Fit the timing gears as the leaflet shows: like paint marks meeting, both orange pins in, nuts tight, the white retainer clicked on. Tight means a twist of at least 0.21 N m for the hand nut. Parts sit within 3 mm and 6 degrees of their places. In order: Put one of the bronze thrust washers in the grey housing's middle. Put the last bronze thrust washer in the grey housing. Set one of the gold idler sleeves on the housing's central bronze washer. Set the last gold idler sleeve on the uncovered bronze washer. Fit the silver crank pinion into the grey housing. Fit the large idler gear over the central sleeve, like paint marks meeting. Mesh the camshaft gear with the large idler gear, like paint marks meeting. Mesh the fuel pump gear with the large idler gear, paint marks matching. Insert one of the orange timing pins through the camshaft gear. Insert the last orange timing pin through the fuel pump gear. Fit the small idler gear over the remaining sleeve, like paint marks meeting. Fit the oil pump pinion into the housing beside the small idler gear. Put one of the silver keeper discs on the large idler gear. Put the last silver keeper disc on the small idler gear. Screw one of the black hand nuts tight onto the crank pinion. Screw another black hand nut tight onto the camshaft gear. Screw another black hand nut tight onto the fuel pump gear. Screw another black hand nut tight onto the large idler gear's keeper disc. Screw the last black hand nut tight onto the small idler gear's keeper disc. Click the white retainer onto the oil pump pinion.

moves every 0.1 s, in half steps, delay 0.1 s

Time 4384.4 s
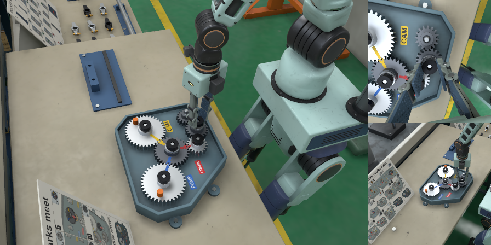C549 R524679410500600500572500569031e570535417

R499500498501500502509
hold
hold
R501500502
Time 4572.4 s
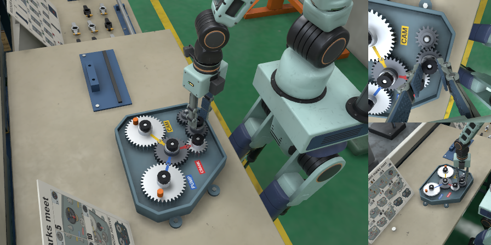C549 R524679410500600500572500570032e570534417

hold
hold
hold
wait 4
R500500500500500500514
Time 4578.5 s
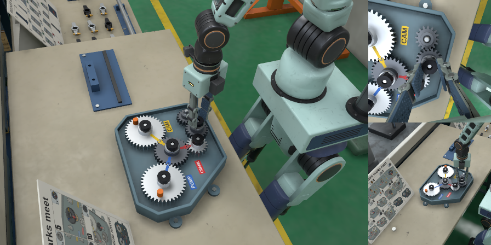C549 R524679410500600500572500570031e570534417

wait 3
R500500500500500500515
R500500500500500500509
hold
hold
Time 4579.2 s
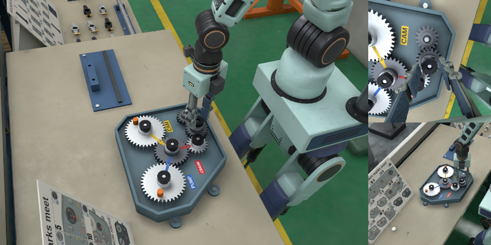C549 R524679410500600500572500570040e570534417

hold
hold
hold
hold
R500500500500500500478
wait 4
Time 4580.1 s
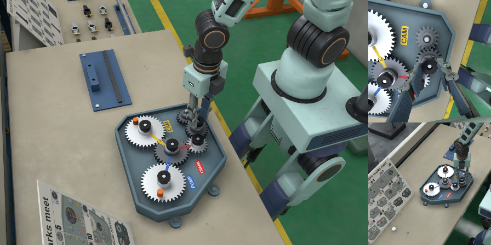C549 R524679410500600500572500570032e570534417

hold
hold
hold
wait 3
R500500500500500500514
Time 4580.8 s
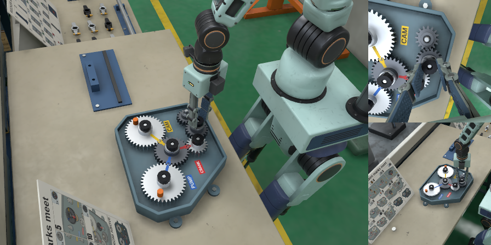C549 R524679410500600500572500570031e570534417

R500500500500500500509
hold
hold
hold
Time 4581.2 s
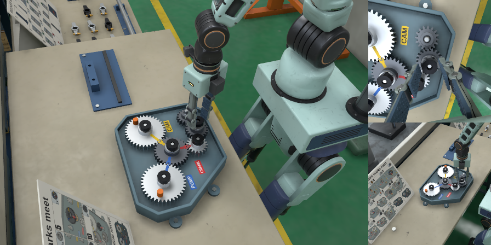C549 R524679410500600500572500570040e570534417

hold
hold
hold
R500500500500500500478
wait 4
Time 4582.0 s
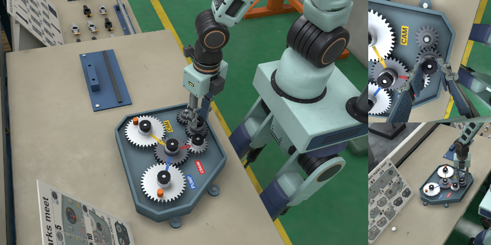C549 R524679410500600500572500570032e570534417

hold
hold
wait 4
R500500500500500500514
R500500500500500500509
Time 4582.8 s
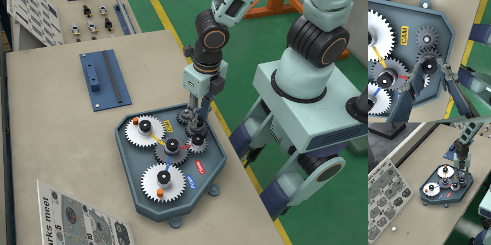C549 R524679410500600500572500570031e570534417

hold
hold
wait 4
R500500500500500500478
hold
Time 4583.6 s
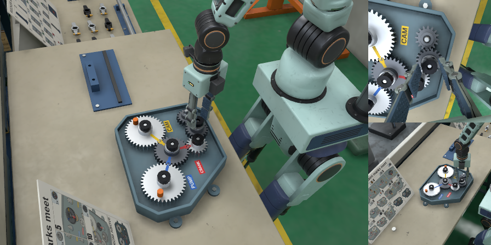C549 R524679410500600500572500570041e570534417

hold
hold
hold
hold
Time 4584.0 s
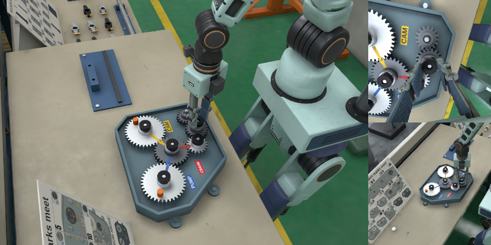C549 R524679410500600500572500570032e570534417

hold
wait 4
R500500500500500500515
R500500500500500500509
hold
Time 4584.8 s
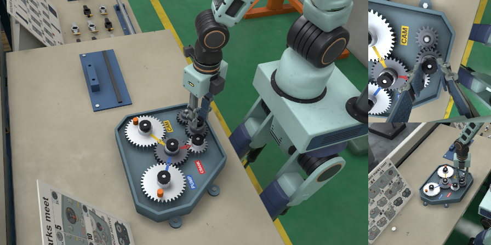C549 R524679410500600500572500570033e570534417

hold
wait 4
R500500500500500500478
hold
hold
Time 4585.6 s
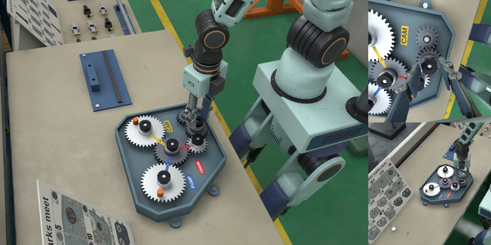C549 R524679410500600500572500570039e570534417

hold
hold
hold
hold
